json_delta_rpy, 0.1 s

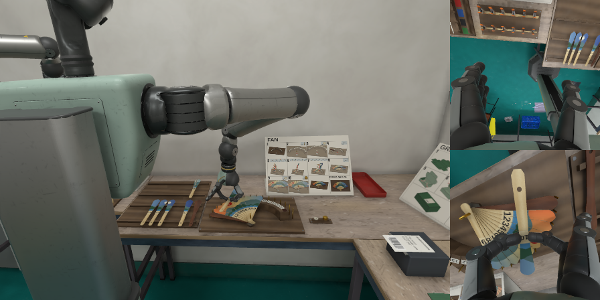R 410 -292 74, 2 4 -100, 31 95 4, 8, tips 0 -15 128, 23 90 139, 0 11 130, -23 89 139. L 418 359 416, -1 0 -100, 0 -100 0, 126, tips 0 76 145, 23 -74 147, 0 -74 147, -23 -74 147. Base. Camera -510 -392 632, 94 11 -33, 10 -99 -5

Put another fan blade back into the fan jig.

{"right": {"position": {"x": 0.1, "y": -25.3, "z": 0.0}, "rotation": {"roll": 0.1, "pitch": 0.0, "yaw": -1.0}, "grip": 0.00}, "left": {"position": {"x": 0.0, "y": -0.4, "z": 0.1}}}
